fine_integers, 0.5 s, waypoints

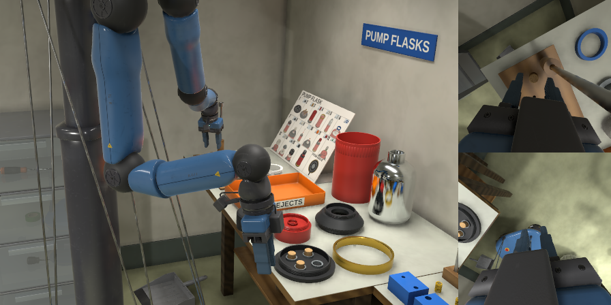R 411 -304 165, 17 -3 -98, -15 -99 0, 24. L 60 769 56, 4 26 -97, 99 -14 0, 44. Base. Camera 499 -1236 735, -17 93 -33, 98 19 2
41055,-30389,16499,31067,-2275,2737,2359,6021,76934,5572,-22300,-19414,-2931,4449,0,0,0

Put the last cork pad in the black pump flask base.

41073,-30396,16492,31066,-2275,2734,2359,6024,76963,2321,-22316,-19414,-2947,4449,4,9,-2
